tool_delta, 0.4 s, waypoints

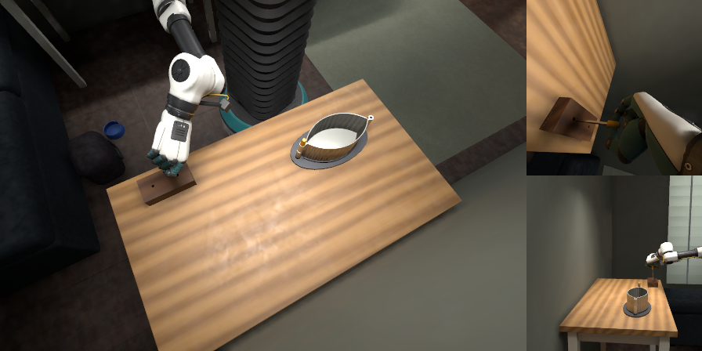R -226 567 246, -65 74 -17, 22 -4 -97, 2, tips 18 34 106, 20 57 108, 7 44 63, -10 41 57, -21 41 52. Base. Camera 693, 3 93 36, 100 -3 0

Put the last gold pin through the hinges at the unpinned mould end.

R503500477500501499498t501509496i501491495m500501499r500502499l500500500 B501500500
